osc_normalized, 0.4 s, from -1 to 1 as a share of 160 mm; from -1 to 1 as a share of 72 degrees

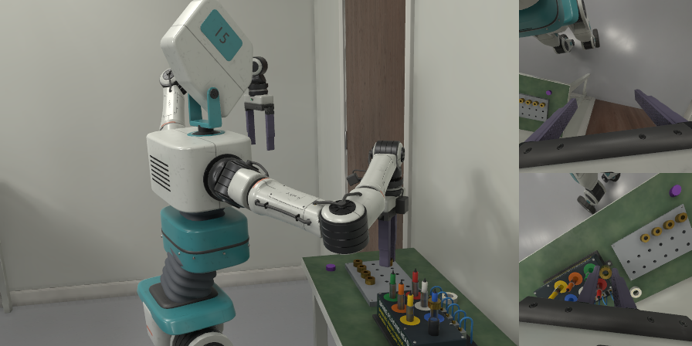R 367 -379 146, 0 0 -100, 87 50 0, 26. L 360 255 343, 0 0 -100, 0 100 0, 128. Base. Camera -417 -1294 652, 43 87 -23, 89 -45 -5

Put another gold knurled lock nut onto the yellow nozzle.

[-0.215, -0.520, 0.121, 0.000, -0.002, 0.237, 0.69, 0.000, 0.000, 0.000, 0.000, 0.000, 0.000, -1.00, 0.000, 0.000, 0.000]
